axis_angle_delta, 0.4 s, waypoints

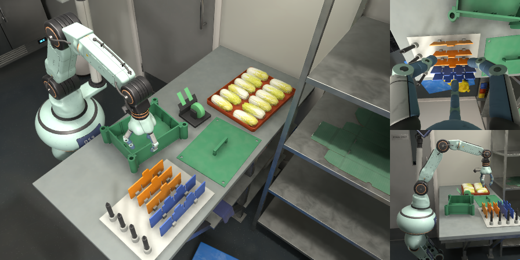R 508 -12 275, 0 0 -100, 56 83 0, 64, tips 0 -47 147, 31 18 147, -31 18 147. Base. Camera 1104 -469 1152, -42 53 -74, 78 63 1

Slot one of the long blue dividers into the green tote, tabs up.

position: 3.8 -1.4 -1.5; rotation: 0.00 -0.04 -1.00 12.3; gripper: 3.5; thumb: 0.0 2.0 0.0; index: -1.1 -0.6 0.0; middle: 1.1 -0.6 0.0
base: 0.0 0.0 0.0
